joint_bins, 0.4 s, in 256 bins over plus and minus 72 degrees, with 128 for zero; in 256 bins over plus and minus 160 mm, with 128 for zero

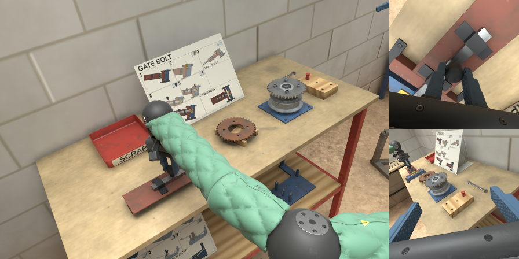R joints 22 50 39 122 -82 89 -6, 565 -549 292, 74 62 -27, 62 -78 -8, 110. L joints 107 43 -108 70 -76 89 124, 953 411 80, 0 0 -100, 99 17 0, 27. Torso joints 482. Base. Camera 423 875 767, 52 -59 -62, -81 -58 -12

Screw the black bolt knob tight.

128 128 128 128 128 128 128 255 126 128 132 128 126 130 46 0 127 128 128 128
